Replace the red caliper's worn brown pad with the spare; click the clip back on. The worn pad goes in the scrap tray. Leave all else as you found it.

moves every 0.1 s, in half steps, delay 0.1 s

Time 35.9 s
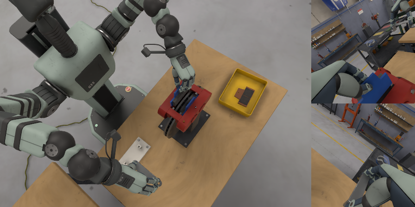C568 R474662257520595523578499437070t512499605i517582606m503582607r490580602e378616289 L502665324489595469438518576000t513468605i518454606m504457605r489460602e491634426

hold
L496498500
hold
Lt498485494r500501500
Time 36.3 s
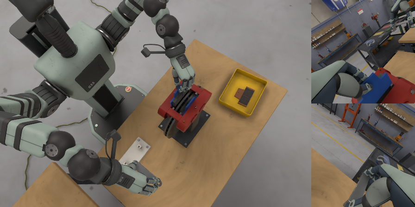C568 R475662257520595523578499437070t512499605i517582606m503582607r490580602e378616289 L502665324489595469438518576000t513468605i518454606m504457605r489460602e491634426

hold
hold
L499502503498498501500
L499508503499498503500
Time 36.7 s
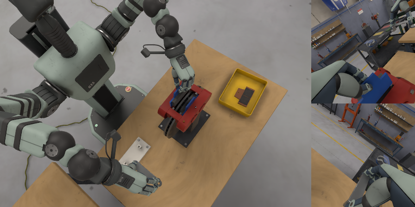C568 R475662257520595523578499437070t512499605i517582606m503582607r490580602e378616289 L502665324489595469438518576000t513468605i518455606m504457605r489459602e491634426

L499512503
L497512502
L497510502i500508496r501503499
L495510503
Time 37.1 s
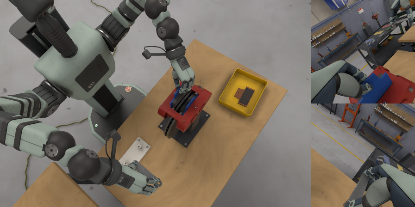C568 R475662257520595523578499437070t512499605i517582606m503582607r490580602e378616289 L502668324488594469437517576000t513468605i518455606m504457605r489459602e491635427

L495510503
L497512502
L497510499
L495508496
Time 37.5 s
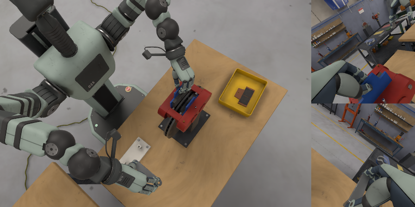C568 R475662257520595523578499437070t512499605i517582606m503582607r490580602e378616289 L502670325488594469437517575000t513468605i518455605m504457605r490460602e492636427

hold
hold
L493492497
L493480497
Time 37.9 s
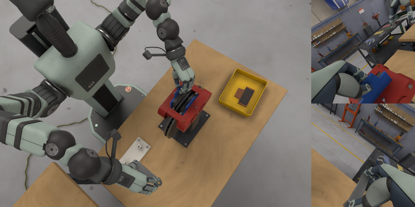C568 R475662257520595523578499437070t512499605i517582606m503582607r490580602e378616289 L503670325488594469437517575000t512468604i519455605m504457605r490460602e492636427

L495472496
L497468499
L498478504
hold
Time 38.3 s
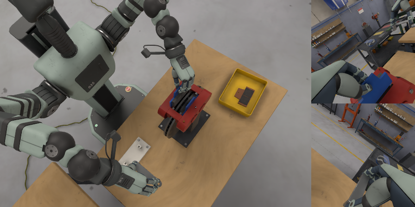C568 R474662257520595523578499437070t512499605i517582606m503582607r490580602e378616289 L502665324488594469437517576000t512468605i519454605m504457605r490460603e491634427

hold
L498496501
L497496499
L497498499502498499500t500485494i499507498e504500488
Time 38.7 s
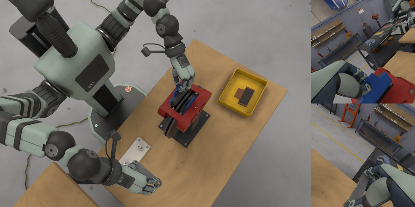C568 R475662257520595523578499437070t512499605i517582606m503582607r490580602e378616289 L502665325488594469437517576000t512468605i519454605m504457605r490460603e490634427

L497502499505498497500
L499504498508498497500
L499502498508498497500t500485494i499509497
hold
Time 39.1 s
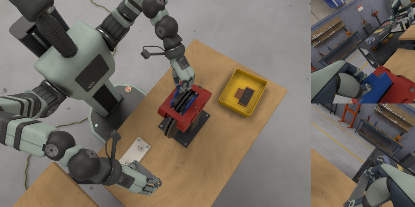C568 R475662257520595523578499437070t512499605i517582606m503582607r490580602e378616289 L502666324490596473436514576000t512468604i519454606m504457605r490460602e490633425

hold
hold
L497502502497500499500
L497508502496500498500
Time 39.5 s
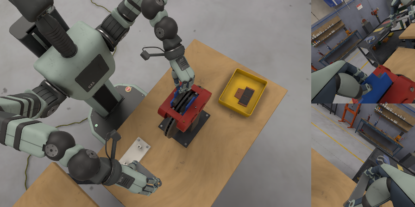C568 R474662257520595523578499437070t512499605i517582606m503582607r490580602e378616289 L502666324490596474436514576000t512468604i519454606m504457605r490460603e490632423

L497512502
L495512503
L495514503
L497514502t501485494r501503498
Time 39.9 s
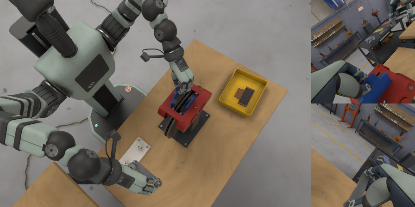C568 R475662257520595523578499437070t512499605i517582606m503582607r490580602e378616289 L502669324491596472436516575000t512468604i519454606m504457605r490460603e491633425

hold
hold
hold
L497508502
L497520502
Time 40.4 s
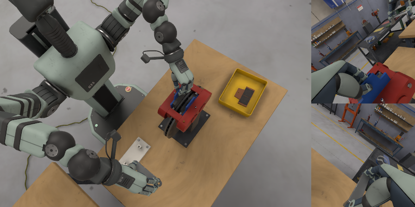C568 R475662257520595523578499437070t512499605i517582606m503582607r490580602e378616289 L502671324491596472436516575000t513468604i519454606m504457605r490460602e492634425

L498528504
L499530503
L498528501
L497526502t501489496i499506497m500503498r500501499
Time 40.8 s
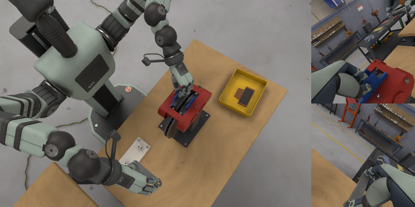C568 R475662257520595523578499437070t512499605i517582606m503582607r490580602e378616289 L502677325491596472436516575000t513468604i519454606m504457605r490460602e493636425

L497514502t500496499i499502499m500501499
Lt500501500i500499500m500499500r500499500
hold
Lt500501500i500499500m500499500r500499500
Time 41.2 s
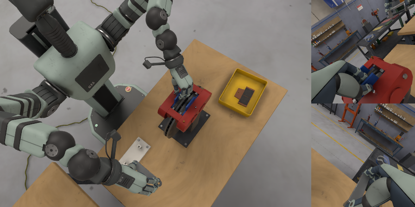C568 R474662257520595523578499437070t512499605i517582606m503582607r490580602e378616289 L502681325491596472436516575003t513470605i519453606m504455605r490458602e494637425

Lt500501500i500499500m500499500r500499500
Lt500503500i500497500m500497500r500497500
Lt500506500i500493500m500492500r500492500
Lt500504500i500495500
Li499497500r500492500
Li499500499
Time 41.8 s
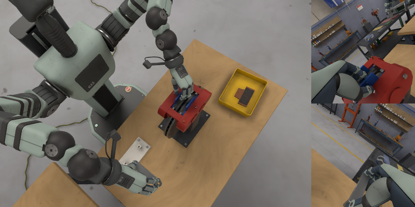C568 R474662257520595523578499437070t512499605i517582606m503582607r490580602e378616289 L502681325491596472436516575013t513473604i519447606m504449605r490452602e494637425

Lt500503500
hold
hold
Lt500504501
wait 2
L497484502
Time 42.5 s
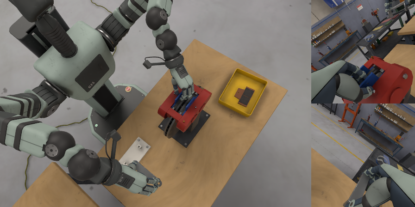C568 R475662257520595523578499437070t512499605i517582606m503582607r490580602e378616289 L502680325491596472436516575014t512474604i518447605m504447605r490447602e494637425

R498498504 L498468504t501504501
R504498514 L506446513502498499500
R513500532 L519438526505496497500t500499500
R526502557 L538452549510492496500t500498500
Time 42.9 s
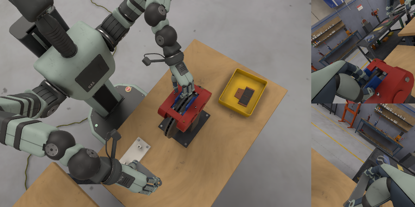C568 R475662258520595523578499437070t512499605i517582606m503582607r490580602e378616289 L503675326491596473436515575018t513477605i518447605m504447605r490447602e492635426

R535502575 L555478569517490497500
R544502588 L564490580518488496500t500498500e493504523
R548502595 L564492580518488496500e496506519
R548502595 L562492579518486496500
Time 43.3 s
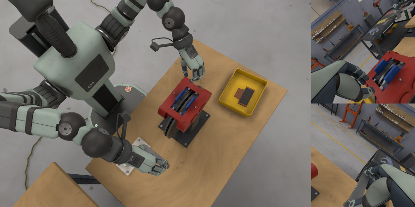C568 R482663272520595523578499437070t512499605i517582606m503582607r490580602e382614294 L513668339495598482431510572016t513475605i518447605m504447605r490447602e489634431

R547502593 L560490578520488494500
R544502593t504542495i500467499m500486499 L555492572517488494500
R546504596 L550492565516490495500
R546504596500500500500 L538494549512492497500
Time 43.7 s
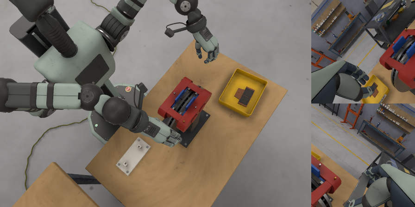C568 R492664292520595523578499437070t512499605i517582606m503582606r490580602e391613303 L526667355499600495425503566015t513474605i518447605m504447605r490447602e487634435

R546504592 L523496533510494496500e490488499
R538506580 L510498515e490488499
R532512567
R524520549
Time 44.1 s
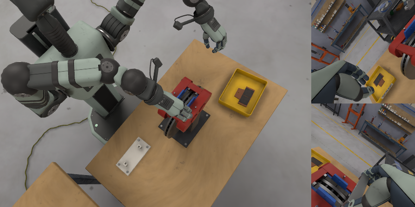C568 R502665311520595523578499437070t513499605i518581606m503581606r490580602e400614314 L532666364501600501423500563015t513474605i518447605m504447605r490447602e485633436

R518526533
R514528522
R510526515
R504516510
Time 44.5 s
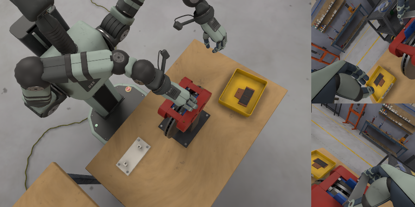C568 R507671320520595523578499437070t513499605i518581606m503581606r490580602e406617318 L532666364501600501422500563015t513474605i518447605m504447605r490447602e485632435

hold
hold
hold
hold
hold
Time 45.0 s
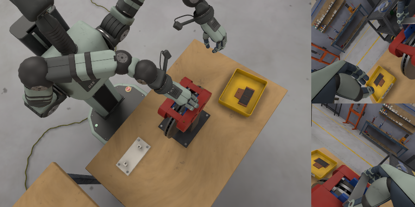C568 R508673321520595523578499437070t513499605i518581606m503581606r490580602e407617319 L532666363501600501423500563015t513474605i518447605m504447605r490447602e485632435

R496498498
R495498496
Rt501542495m500487499
hold
hold
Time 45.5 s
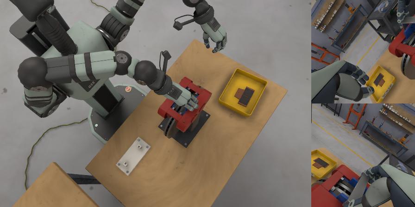C568 R507673320520595523578499437070t513499605i518581606m503581606r490580602e407617318 L532666363501600501423500563015t513474605i518447605m504447605r490447602e485632435

R496502500
R496504500
R496506500
R496506500
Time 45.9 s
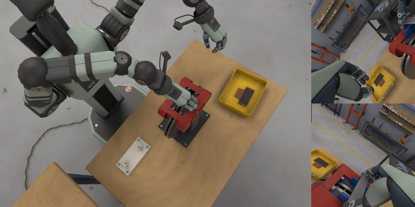C568 R507674320520595523578499437070t512499605i518581606m503581606r490580602e407617318 L532666363501600501423500563015t513474605i518447605m504447605r490447602e485632435

R496506500
R497506499
hold
hold
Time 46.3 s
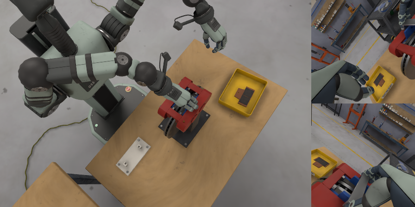C568 R507675321520595523578499437070t512499605i518581606m503581606r490580602e407617318 L532666364501600501423500563015t513474605i518447605m504447605r490447602e485632435

hold
R497506499
R497514499
R497518499
R497516499
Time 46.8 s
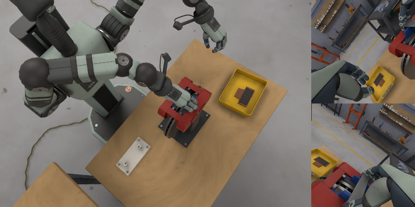C568 R507677321520595523578499437070t512498605i518581606m503581606r490580602e408618318 L532666364501600501423500563015t513474605i518447605m504447605r490447602e485632435

R496522500 L497498499
R497526499
R497520499
R497508499t503548493i499475500m500489499
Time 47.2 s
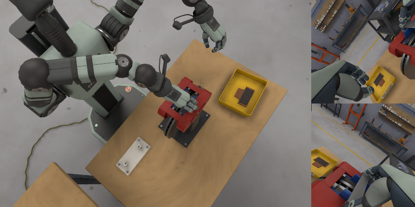C568 R507677321522595523578497437070t513498605i518581606m503581606r490580602e408618317 L532666364501600501423500563015t513474605i518447605m504447605r490447602e485632435

R497500499
R497494499
R497492499
R499492498500500500500
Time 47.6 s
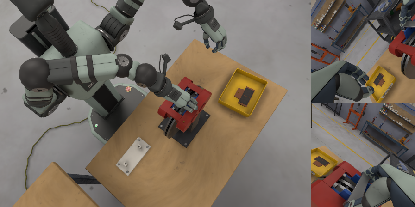C568 R507677321520595523578499437070t513499605i518582606m503582605r490580602e408618318 L532666364501600501423500563015t513474605i518447605m504447605r490447602e485632435

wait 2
R499496498t502535498i499480502m500490500
R499500498t500512501i500493501m500497500
Rt500499500i501500500m500501500
R499496498i500501500r500501500
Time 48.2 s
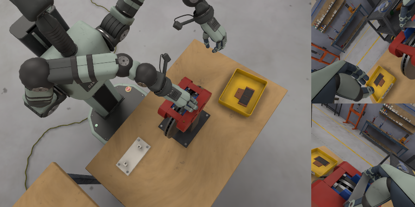C568 R507677321520595522578499437071t512499605i518583606m503582605r490580602e408618318 L532666364501600501423500563015t513474605i518447605m504447605r490447602e485632435

R497482499m500501500r500502500
R494460499t500501500m500501500
R480434491t500499500i500502500m500503500r500504500
R463422483t500495499i500504499m500506500r500507500
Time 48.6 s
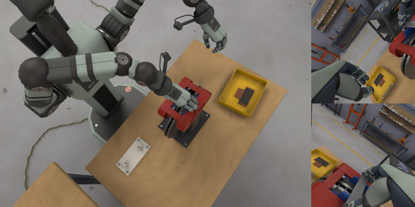C568 R507674321520595523578499437075t512496605i518584606m503584605r490582602e407617318 L532666363501600501423500563015t513474605i518447605m504447605r490447602e485632435

R433432469i500504499e439472477
R409452460t501496499r500505500e420472463
R401464456e416480449
R409470460t500498500i500501500e425492441
